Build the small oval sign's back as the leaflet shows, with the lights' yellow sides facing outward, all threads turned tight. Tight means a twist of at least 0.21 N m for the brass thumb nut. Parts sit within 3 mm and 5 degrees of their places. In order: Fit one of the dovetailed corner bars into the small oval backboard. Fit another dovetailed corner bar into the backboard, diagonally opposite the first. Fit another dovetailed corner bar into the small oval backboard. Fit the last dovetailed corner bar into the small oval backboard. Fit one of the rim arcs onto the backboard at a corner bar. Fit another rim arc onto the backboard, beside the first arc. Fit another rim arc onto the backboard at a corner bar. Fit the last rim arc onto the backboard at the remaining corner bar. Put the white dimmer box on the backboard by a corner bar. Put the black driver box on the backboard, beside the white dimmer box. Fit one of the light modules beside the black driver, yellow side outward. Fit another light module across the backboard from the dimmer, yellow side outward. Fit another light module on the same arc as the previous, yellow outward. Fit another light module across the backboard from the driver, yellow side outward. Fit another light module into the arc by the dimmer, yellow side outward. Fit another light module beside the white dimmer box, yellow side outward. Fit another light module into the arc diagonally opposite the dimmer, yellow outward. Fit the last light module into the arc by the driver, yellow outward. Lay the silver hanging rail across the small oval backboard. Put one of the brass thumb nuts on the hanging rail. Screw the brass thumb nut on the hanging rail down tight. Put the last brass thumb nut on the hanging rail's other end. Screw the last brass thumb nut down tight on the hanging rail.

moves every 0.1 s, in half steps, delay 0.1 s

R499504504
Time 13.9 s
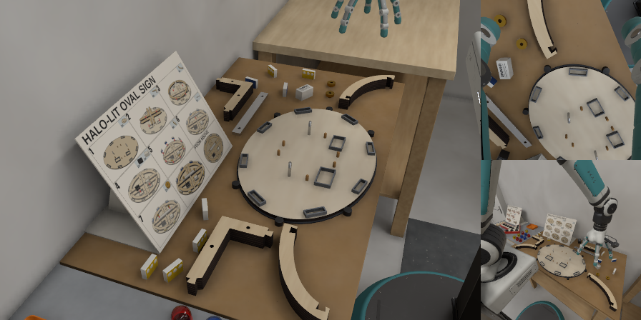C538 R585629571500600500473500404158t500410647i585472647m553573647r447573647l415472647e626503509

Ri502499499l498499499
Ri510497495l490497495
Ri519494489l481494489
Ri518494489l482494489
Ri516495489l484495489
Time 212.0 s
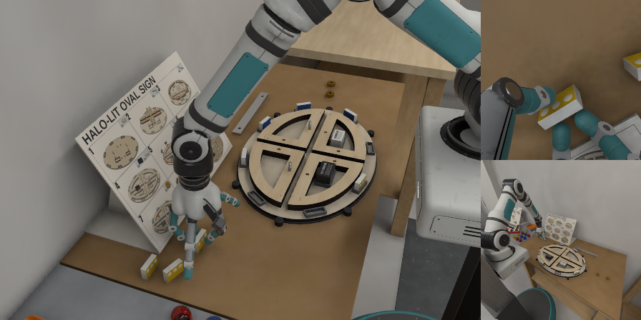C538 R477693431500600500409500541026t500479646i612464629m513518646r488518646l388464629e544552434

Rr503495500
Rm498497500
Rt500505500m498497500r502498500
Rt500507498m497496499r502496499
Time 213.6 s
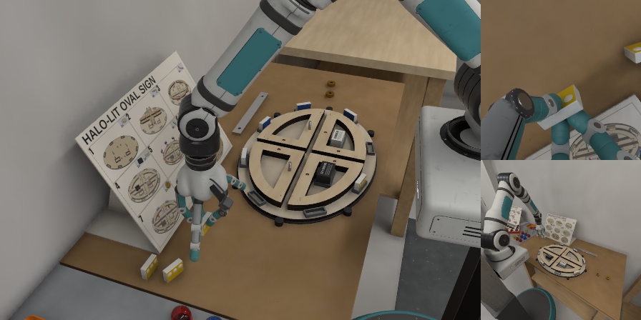C538 R484679436499600500408499539010t500488646i612464629m508511647r491511647l388464629e556540437

R602484578500492500500
R603494579500492500500
R605500578501492498500
R605500578501490498500
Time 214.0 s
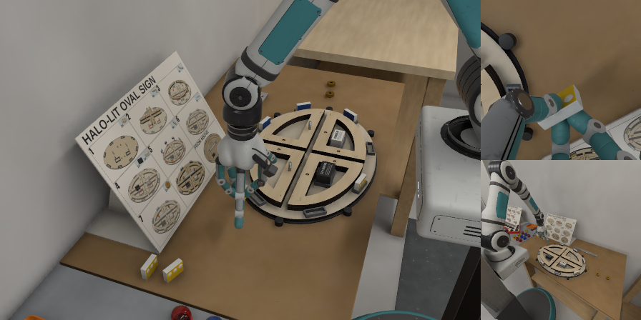C538 R505676453499600500406499534010t500488646i612464629m508511647r491511647l388464629e569531444

R605498578501490498500
R603498579500490500500
R603498579502490501500
R603500579503490500500
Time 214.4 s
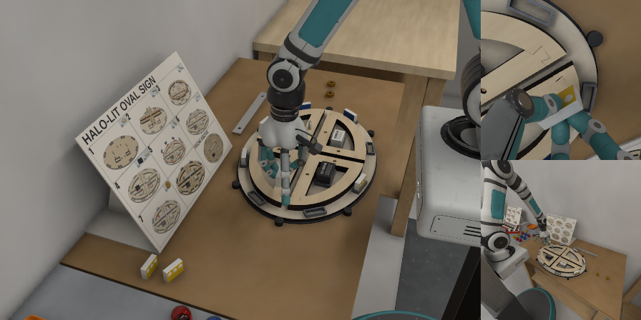C538 R527676469498600499404498526010t500488646i612464629m508511647r491511647l388464629e580526450

R602500578501490498500
R599498581501490498500
R597498587503490500500
R593498594503490500500
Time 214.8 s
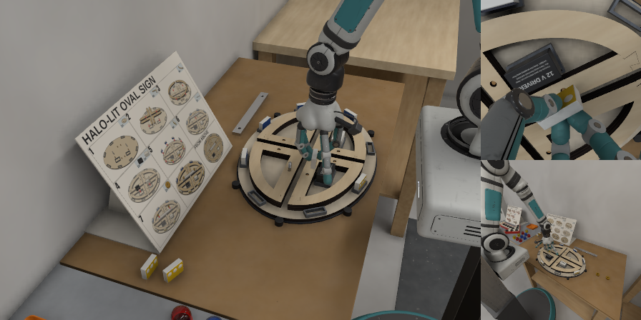C538 R549676486497600500402498519010t500488646i612464629m508511647r491511647l388464629e590524456

R597500590501492498500
R602500583501492498500
R604504572503492497500
R599512560503494497500
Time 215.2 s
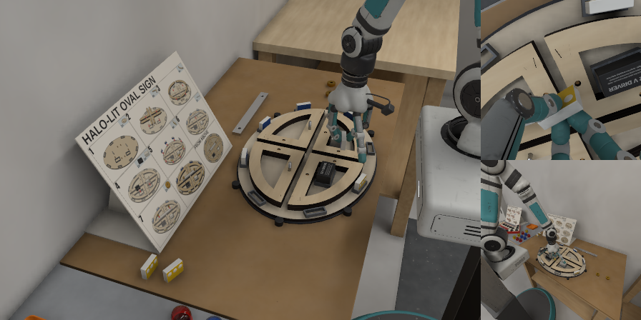C538 R570676504497600500401497512010t500488646i612464629m508511647r491511647l388464629e598524463

R583524545501496498500
R562534535501496498500
R537538524
R517536514
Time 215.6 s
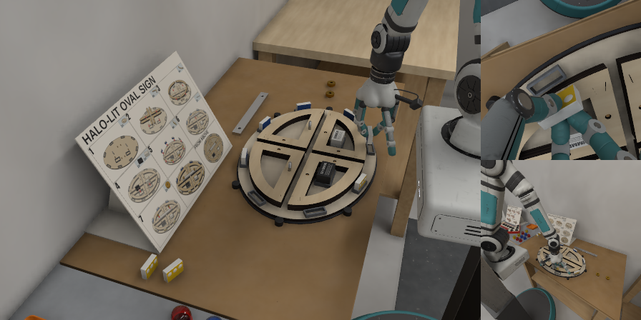C538 R586682513497600500400497509010t500488646i612464629m508511647r491511647l388464629e601528473

R506522505
hold
hold
hold
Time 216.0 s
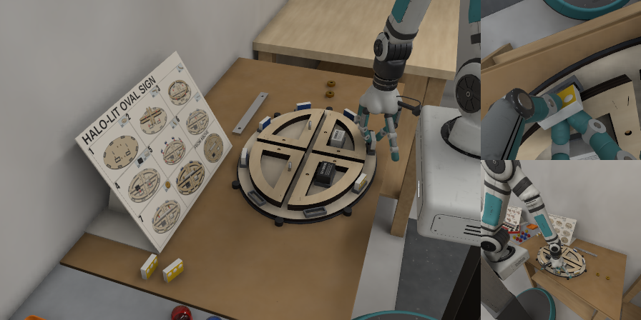C538 R587686515497600500400497509010t500488646i612464629m508511647r491511647l388464629e601529476

hold
R500500500
R498500499
hold
hold
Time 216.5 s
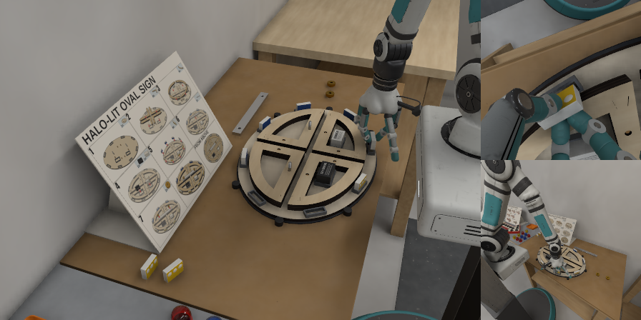C538 R587686514498600500400498509010t500488646i612464629m508511647r491511647l388464629e600529476

hold
R500500500502500501500
R500502500502500504500
R501504498500500506500
R501506498
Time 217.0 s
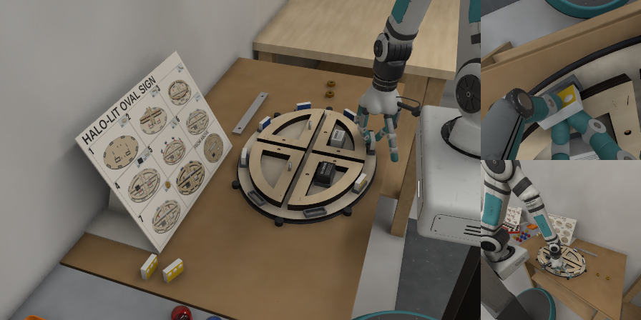C538 R587686515496600501400496509010t500488646i612464629m508511647r491511647l388464629e601530476

R501508498
R500508500
R500508500
R500508500
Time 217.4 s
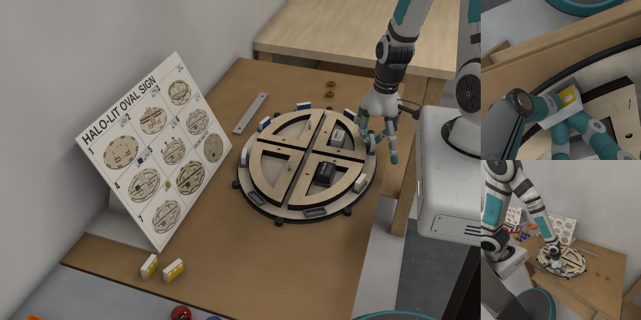C538 R587688514495600501401495509010t500488646i612464629m508511647r491511647l388464629e600531478

R500508500
R501506498
R501504498
R501502498
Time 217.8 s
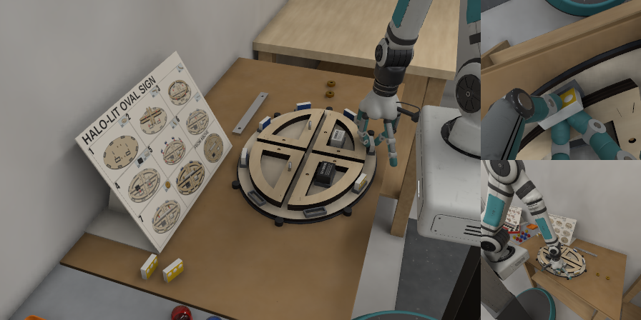C538 R587690515495600501401495509010t500488646i612464629m508511647r492511647l388464629e600532480

hold
Rt500503501m501501500r500501500
Rt500505500m501501499
Rt500503500
R498502499t500500498m499499500r500499500
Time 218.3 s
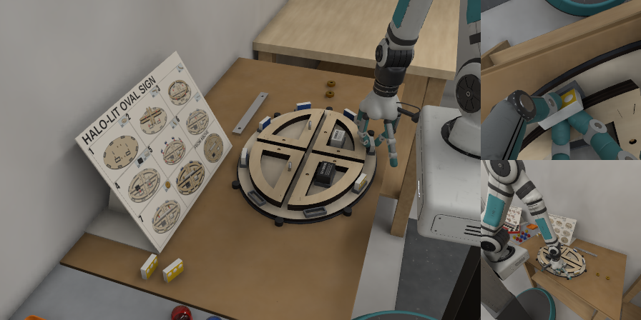C538 R587689515495600501401495509012t500488648i612464629m509513647r491512647l388464629e600532480

Rt500499498m499498500r500499500
Rt500499498m500499500
R498500499t500500499m501501500r499501500
R500498500t500499499r499502500
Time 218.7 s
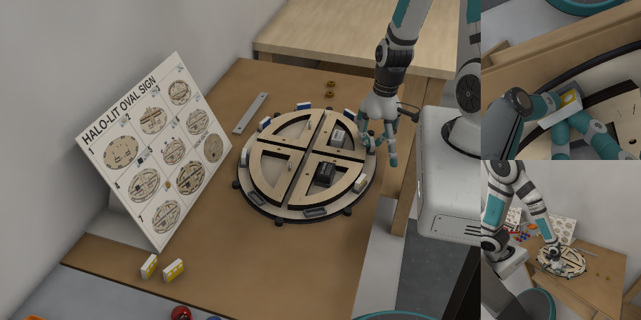C538 R587690515495600501401495509013t500486647i612464629m509512647r491511647l388464629e600532480

R498484496500498500500t500496499m503505500r496506500
R494464492500496500500t500492499m505507500r495508500
R473456482500490500500t500494500m503505500r497505500
R438466470502478501500m502502500r499502500
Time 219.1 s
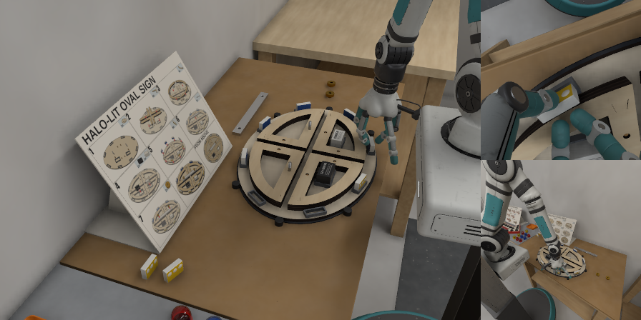C538 R585685513495600501400495507024t500480646i612464629m512516646r488517646l388464629e600528473

R410480457503468500500
R396492446503460500500
R392496438503454503500
R396498428503450503500
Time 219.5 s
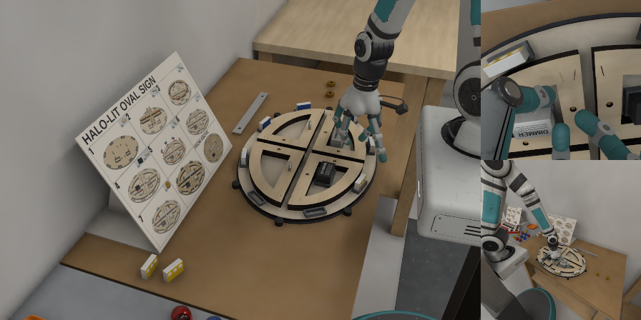C538 R566681504495600502402495481027t500478646i612464629m513518646r487518646l388464629e592527465

R402500418504448501500
R409500410504446501500
R418500408504442501500
R429498404504440501500
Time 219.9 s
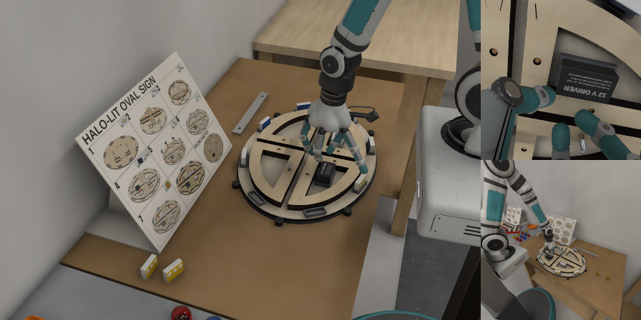C538 R545681486494600504417497445027t500478646i612464629m513518646r487518646l388464629e583527457

R435498407504438501500
R434500411504438501500
R428500419504438501500
R421500423504436501500
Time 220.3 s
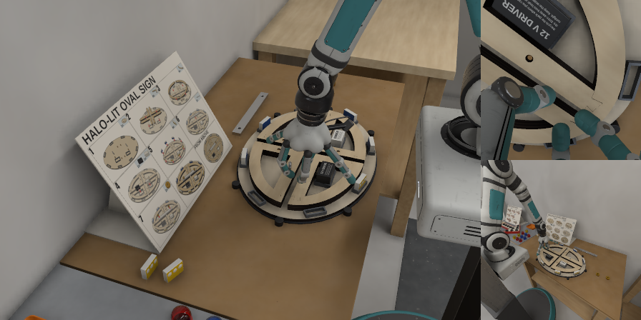C538 R530681467493600505449501414027t500478646i612464629m513518646r487518646l388464629e577528448

R417500425506436500500
R414500425506438500500
R414500425504438498500
R414498425505440497500
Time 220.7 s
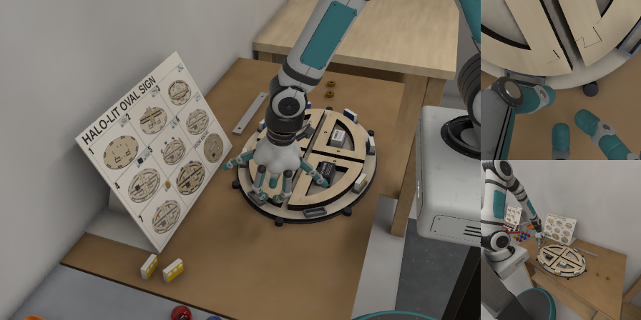C538 R512681450491599506494506400027t500478646i612464629m513517646r487518646l388464629e567532440

R414498425507442498500
R414498425506444500500
R414498425506446500500
R414498425504448498500
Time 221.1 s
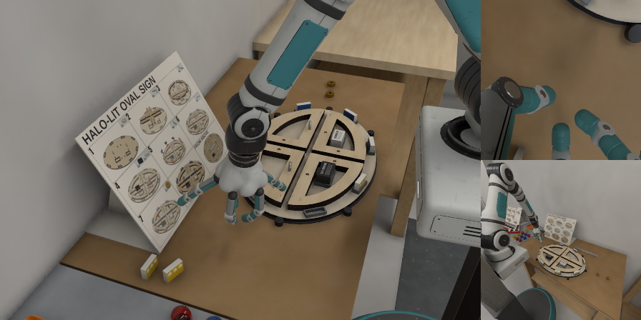C538 R493681434491599508537511408027t500478646i612464629m513517646r487518646l388464629e558538432

R415500427504454498500
R420500431504460498500
R429504438504468498500
R441508449503476500500
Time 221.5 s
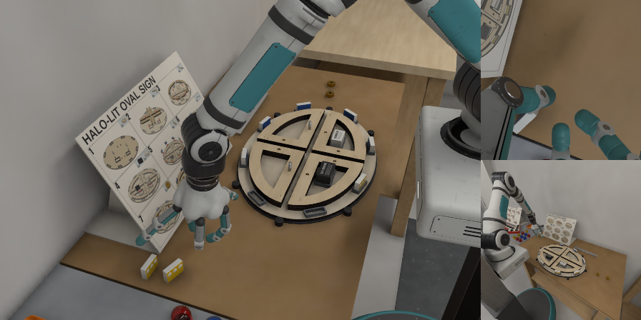C538 R474682418491599509565513425027t500478646i612464629m513517646r487518646l388464629e549547424

R456516462502482501500
R471520475500488503500
R485518487499494502500
hold
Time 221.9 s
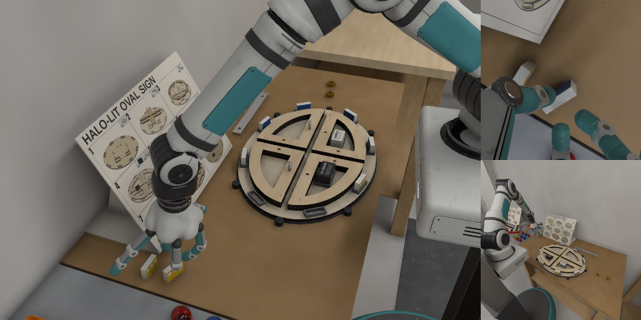C538 R465686411490599509574514434027t500478646i612464629m513517646r487518646l388464629e544554421

hold
hold
hold
hold
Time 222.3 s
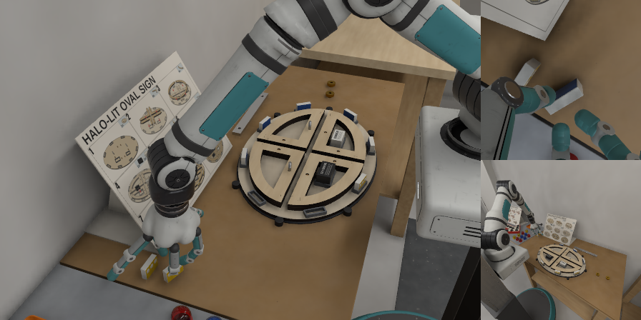C538 R465686410490599508574513434027t500478646i612464629m513517646r487518646l388464629e544554421

R503498503
R505496504
hold
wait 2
R502508501503500500500
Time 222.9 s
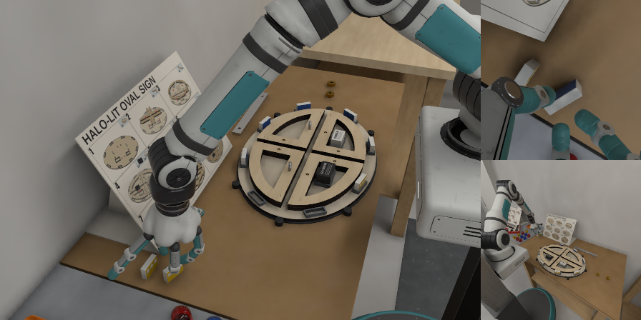C538 R465686411490599508574513434027t500478646i612464629m513517646r487518646l388464629e544553421

R502518501
R503524500
R502522501
R503518503
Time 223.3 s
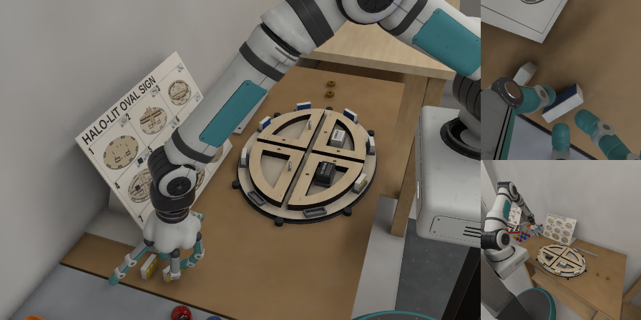C538 R465691411490599510574514434027t500478646i612464629m513517646r487518646l388464629e542556420

R503512503
hold
hold
hold
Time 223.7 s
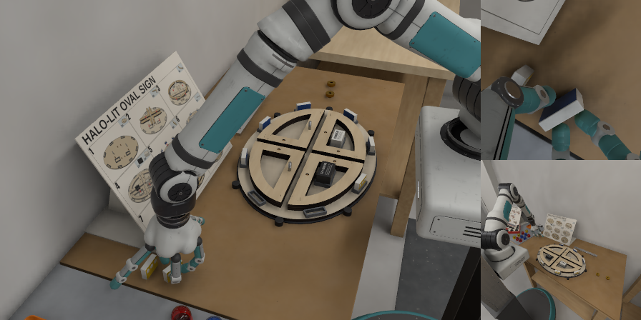C538 R465693411490599510574514434027t500478646i612464629m513517646r487518646l388464629e541557420

Rt500511501m495494500r504494500
hold
Rt500510500
Rr502497500
Rt500505497m498497499r502497499
